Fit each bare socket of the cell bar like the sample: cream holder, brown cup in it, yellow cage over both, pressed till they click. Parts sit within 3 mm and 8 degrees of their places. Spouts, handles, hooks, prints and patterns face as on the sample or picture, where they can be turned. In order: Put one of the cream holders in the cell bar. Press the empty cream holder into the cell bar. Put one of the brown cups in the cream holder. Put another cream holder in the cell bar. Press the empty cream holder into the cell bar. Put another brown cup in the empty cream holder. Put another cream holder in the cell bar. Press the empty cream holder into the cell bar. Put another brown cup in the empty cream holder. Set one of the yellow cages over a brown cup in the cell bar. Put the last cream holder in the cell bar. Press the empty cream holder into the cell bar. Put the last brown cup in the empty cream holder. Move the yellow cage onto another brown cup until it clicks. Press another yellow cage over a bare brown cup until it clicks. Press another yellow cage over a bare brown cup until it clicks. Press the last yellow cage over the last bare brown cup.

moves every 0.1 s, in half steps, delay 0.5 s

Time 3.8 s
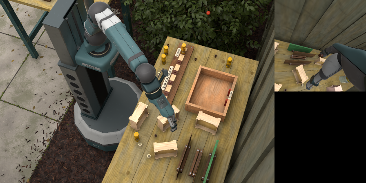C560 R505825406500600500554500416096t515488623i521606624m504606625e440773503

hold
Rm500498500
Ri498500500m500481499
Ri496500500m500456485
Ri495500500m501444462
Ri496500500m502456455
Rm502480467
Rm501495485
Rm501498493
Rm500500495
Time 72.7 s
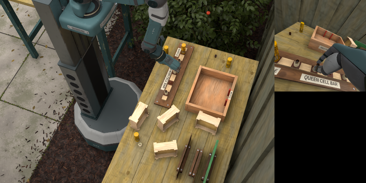C560 R521894509516596521579500439002t515534624i516558626m506544572e499757509

R498504498512520488500
R496504496516524484500
R494504496516524486500
R496502496510514490500
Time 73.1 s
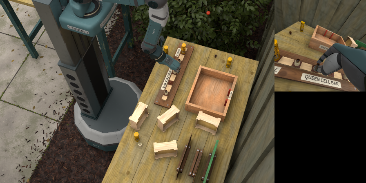C560 R521896510516596521579500439001t516535624i516558626m507544571e499759509

hold
hold
R500500500500500500500
Rt501504499i501495499
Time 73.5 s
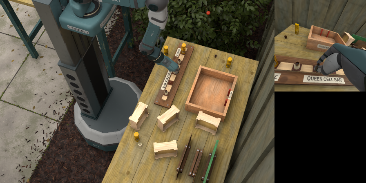C560 R521897509528592527570500428001t516535624i516558626m507544571e500762509

R498500500t501509497i501491497m500500499
R498502500t502515496i502485495m500500497
R498506500t502516495i503484494
R498510500m500500497
R498512500m500500497
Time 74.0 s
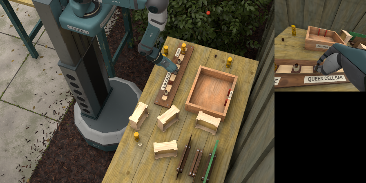C560 R521897509532591528566500425001t516535624i516558626m507544571e500764508

R498510502m500500497
R498508502m500500497
hold
hold
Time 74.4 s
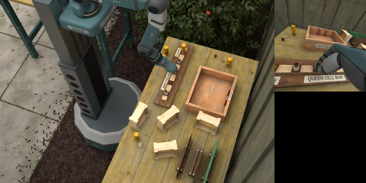C560 R521897509532591528566500425000t516537624i516557626m507544568e500765508

Rt500507498i500492497
R498504500t499500500i500499500m500500501
R500500500t500498500i500502500
R500496502t500496500i500504500
R500488502t500496500i500504500
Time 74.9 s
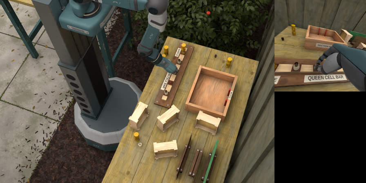C560 R521898509532590528566499425000t517537624i518557626m507544564e500766508

R498480500i500503500
R490478496500502500500m500500502
R480484492500504500500t500499500i499501500m500499506
R476494492500504500500t499499500i498501500m500500506
R476498492500504500500m500500506
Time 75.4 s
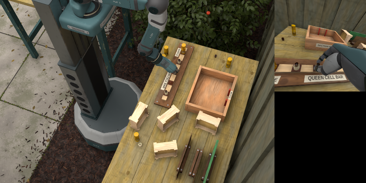C560 R521898509532591528566500425003t516534624i517561626m507544565e500765508

R484500496t499499500m500500502
Rm500500502
Rm500500502
hold
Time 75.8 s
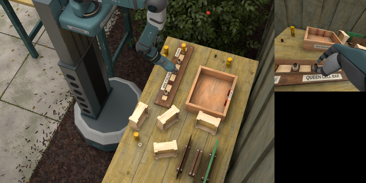C560 R518894508532591527565500424006t516532624i517563626m507543568e499762507

R500500498t500494500i500505499
R494496488500504500500
R486490474500508500500
R476482456500512502500
R470476438498516504500
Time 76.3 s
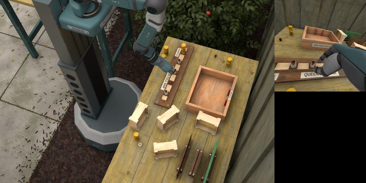C560 R515894508533591527564500423008t515531624i515564626m507543573e498762505

R462472424496518506500
R456470414496520506500
R452470408494520508500
R452472406494516512500
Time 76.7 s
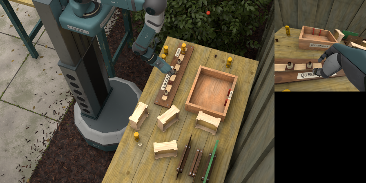C560 R513893504533591525561500421015t515525624i516568625m507543574e497762503

R452474406494514514500
R452472406494512514500
R452472406494512512500
R452472404494510512500
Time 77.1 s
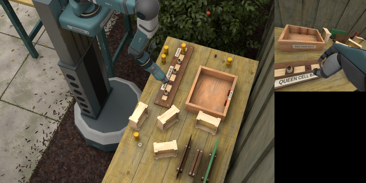C560 R505887488533593519549500413016t515525624i516568625m507543574e490754491

R452474404494508514500
R450478406494508514500
R450484404494508512500
R448490402496508512500
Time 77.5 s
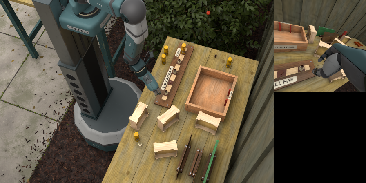C560 R495881468525596512540500409016t515525624i516568625m507543574e477745479

R450494402496508510500
R450502402496508508500
R450518408498510508500
R454534416498510506500
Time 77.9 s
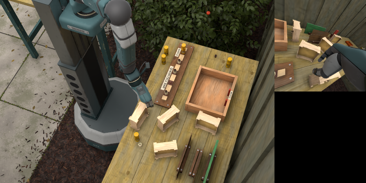C560 R485876448517598506534500406016t515525624i516568625m507543574e464737472

R466550438498508504500
R476556460
R486548480498504500500
R492534490
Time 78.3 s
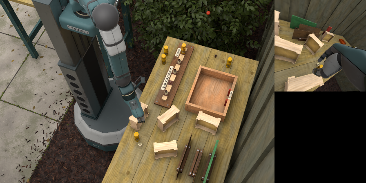C560 R475876428511599503528500404016t515525624i516568625m507543574e453736466

R496518496
hold
hold
hold
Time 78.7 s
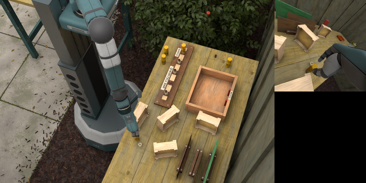C560 R469886416508600503524501403016t515525624i516568625m507543574e448746459

R500502500
R502504500
R502508500
R502514502
R502518502
R504518500500498500500
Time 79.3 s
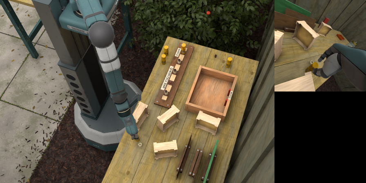C560 R468889415509600502523500403016t515525624i516568625m507543574e448751458

R502514500
R502512502
hold
R500504500
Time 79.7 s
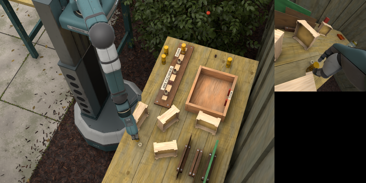C560 R468891415509600502523500403016t515525624i516568625m507543574e448753457

hold
Rt500505500i500497500
hold
hold
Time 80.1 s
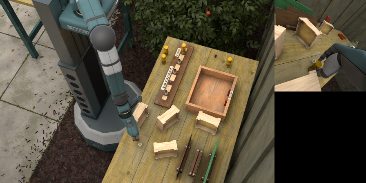C560 R469894415509600502524500403016t515525624i516568625m507543574e448756457

Rt500504500i500497500
Rt500504500
Rt500499500i500501500
Rt500502499i500498499m500500499
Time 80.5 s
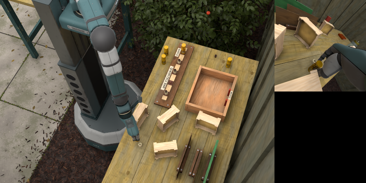C560 R469895415509600502524500403015t515526624i516568625m507543574e448756457

Rm500500497
Rt500504499i500496499
Ri500497500m500500497
Rm500500497
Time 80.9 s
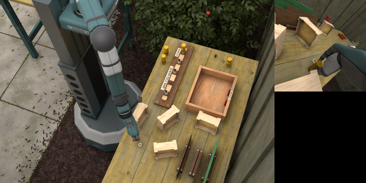C560 R469895415509600502524500403009t515530624i516566625m507543574e448756457

hold
hold
R500492500
R502482502
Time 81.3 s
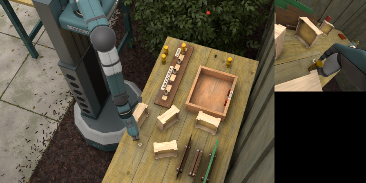C560 R469895415509600502524500403009t515530624i515565625m507544572e448756457

R502462502
R504442506
R506416510500498500500
R510400518500496500500
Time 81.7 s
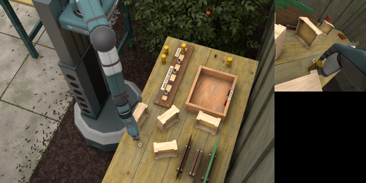C560 R469895415509600502524500403009t515531624i515565625m507544569e448756457

R518396528502494500500
R528404542502490500500
R542432564500484500500
R554464584500480500500
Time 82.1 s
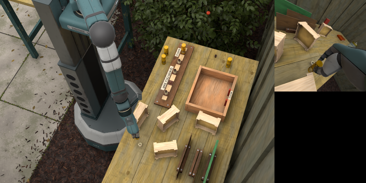C560 R470887416509600502524500403009t515531624i515566625m507544569e448749459

R564490594502476500500
R568504596502474502500
R570514594500472500500
R570524594500472500500
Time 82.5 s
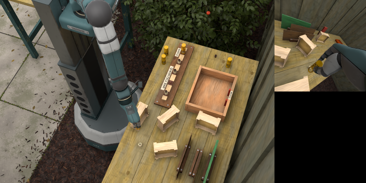C560 R473866422509600502528500404009t515531624i515566625m507544569e448729467

R566530596502472500500
R562534596502474500500
R558538596500474498500
R552540592500476498500
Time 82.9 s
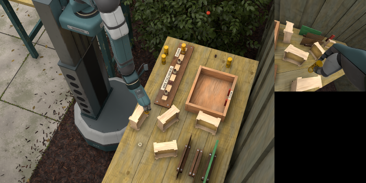C560 R485862440507600504544500410009t515531624i515566625m507544569e457723476

R540542574502480500500
R530542554502486500500
R518536534500490498500
R510526518
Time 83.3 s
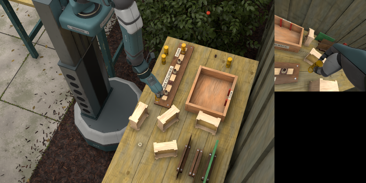C560 R498868459506600505561500421009t515531624i515566625m507544569e470728482

R504514508
hold
hold
hold
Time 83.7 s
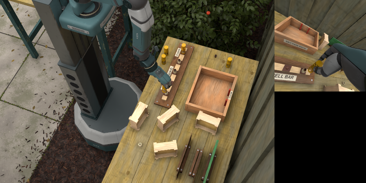C560 R506877475505600506572501430009t515531624i515566625m507544569e481736488

R502500498
R504504498
R504508498
R502512498
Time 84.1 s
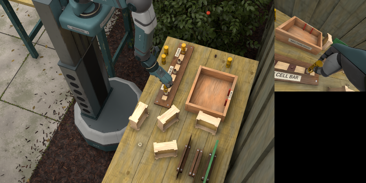C560 R507880477506600506573500432009t515531624i515566625m507544569e483740489

R500514500
R498518500
R498518500
R500518500
R500518500
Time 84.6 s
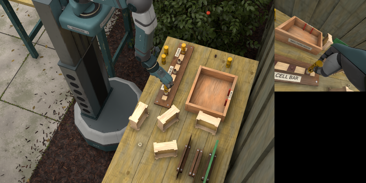C560 R508881477506600506573500432009t515531624i515566625m507544569e484741489

R500516500
R500512500
R500508500
R500504500
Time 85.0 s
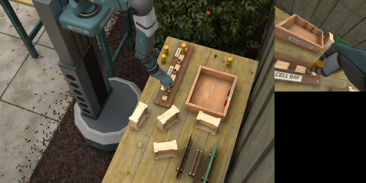C560 R508885477506600506573500432009t515531624i515566625m507544569e485745488

hold
hold
R500492500
R500482500
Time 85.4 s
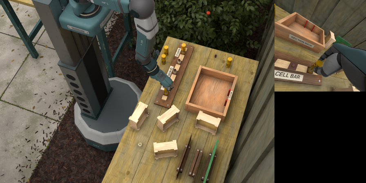C560 R508888477506600506573500432009t515531624i515566625m507544569e486748487

R500470500
R500464502
R506466516500496500500
R514474532500490500500
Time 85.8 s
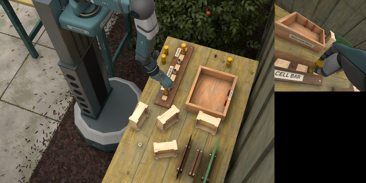C560 R508888477506600506573500432009t515531624i515565625m507544569e486749487

R522478556500484502500
R530480576500478500500
R536488592500474500500
R540498598500472500500
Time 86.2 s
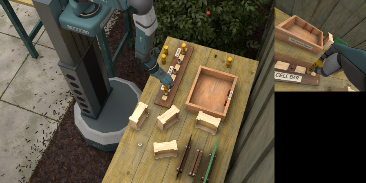C560 R508882477506600506574500432009t515531624i515565625m507544569e484743488

R536508590500474500500
R528514572500480500500
R520514550502486500500
R512510532502492500500
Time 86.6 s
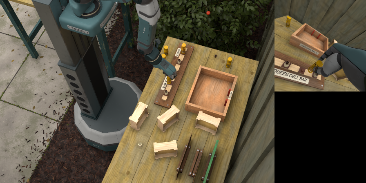C560 R513878490505600507582500442009t515531624i515565625m507544569e487738496

R506506518
hold
hold
hold
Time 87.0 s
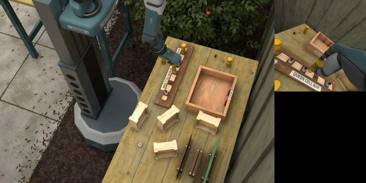C560 R520879506504600507590500457009t515531624i515565625m507544569e494739509

R500506498
R502514498
R502518498
R502518498
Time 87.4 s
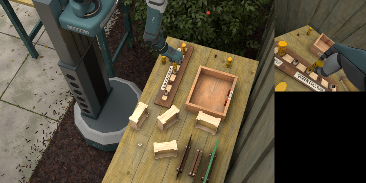C560 R521880510503600508591500459009t515531624i515565625m507544569e495740512

R500518500
R500518500
R500518500
R500514498
R500512500
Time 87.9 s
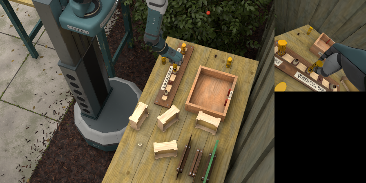C560 R521883509503600508591500459009t515531624i515565625m507544569e496743512

R500510500
hold
hold
R500492500
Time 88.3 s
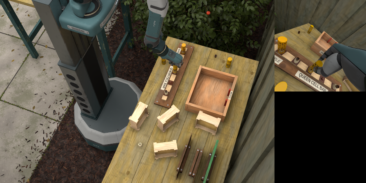C560 R521887509503600508591500459009t515531624i515565625m507544569e497747512

R500482500
R500472500
R498466502
R504468510500496500500
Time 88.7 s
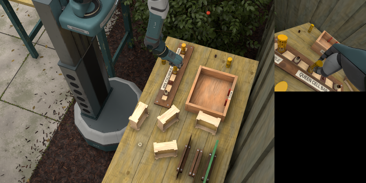C560 R521889509503600508591500459009t515531624i515565625m507544569e498748511

R510476524500492500500
R516484542500488500500
R522490556500484500500
R520498556500484500500
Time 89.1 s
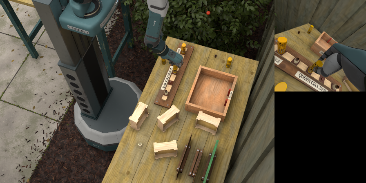C560 R521885509503600508591500459009t515531624i515565625m507544569e497745512

R518502550500486500500
R514506536500490500500
R508506524500494500500
R504504514
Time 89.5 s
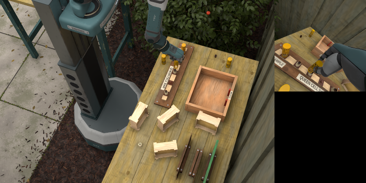C560 R523880514503600508593500464009t515531624i515565625m507544569e496740516

hold
R500500502500500500500
hold
R500500500
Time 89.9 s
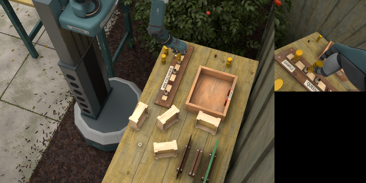C560 R527880524502600508596500474009t515531624i515565625m507544569e498740524

R502506498
R502512498
R502518498
R502518500
R500518500
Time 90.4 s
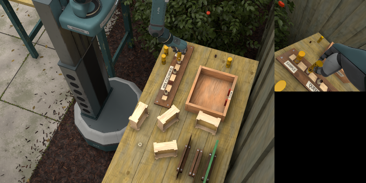C560 R527880526502600508597500475009t515531624i515565625m507544569e498740525

R500518500
R500518500
R500516500
R500512500
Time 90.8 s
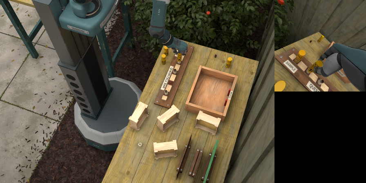C560 R528883526502600508597500475009t515531624i515565625m507544569e499742525

R500508500
R500504500
hold
hold
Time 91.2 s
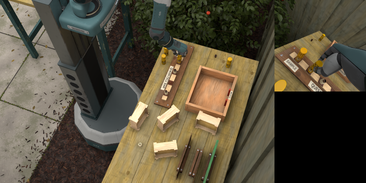C560 R528887526502600508597500475009t515531624i515565625m507544569e500746525

Rt499501500i500498500
R500498500t501500500i500499500
R500492500t500498500i500502500
R500486500t500496500i500505500
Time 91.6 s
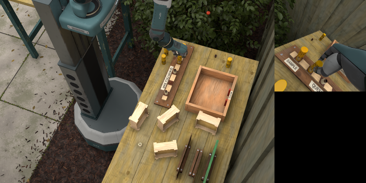C560 R528889526502600508597500475009t515531624i515565625m507544569e501748525

R500476500t500493500i500506500m500500501
R498470498i500504500m500500502
R492470486500504500500
R486474470500508500500t500498500m499500504
R476480450500514500500
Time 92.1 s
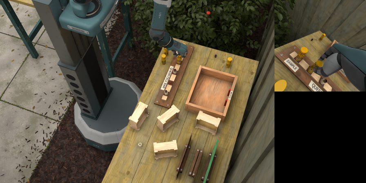C560 R528888526502600508597500475011t515529624i515566625m507543569e500748525

R466484430500520500500
R458490414502526500500m500500502
R454494404502530500500i500499500
R452494400502532500500
